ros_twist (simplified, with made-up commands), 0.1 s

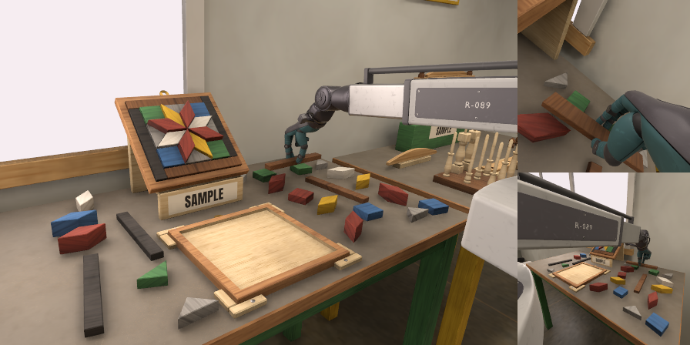R 767 145 919, 0 1 -100, 98 22 1, 22, tips 15 27 122, 24 63 123, 7 64 122, -8 29 64, -17 31 57. Base. Camera -238 728 1281, 85 -39 -34, -40 -91 5

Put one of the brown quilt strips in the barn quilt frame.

twist: {linear: {x: -0.214, y: 0.087, z: 0.010}, angular: {x: 0.00, y: 0.00, z: 0.00}}
gripper: {position: 0.008}
thumb: {thumb_x: 0.000, thumb_y: 0.000, thumb_z: 0.000}
index: {index_x: 0.000, index_y: 0.000, index_z: 0.000}
middle: {middle_x: 0.000, middle_y: 0.000, middle_z: 0.000}
ring: {ring_x: 0.000, ring_y: 0.000, ring_z: 0.000}
little: {little_x: 0.000, little_y: 0.000, little_z: 0.000}
cmd_vel: {linear: {x: 0.000, y: 0.000}, angular: {z: 0.00}}
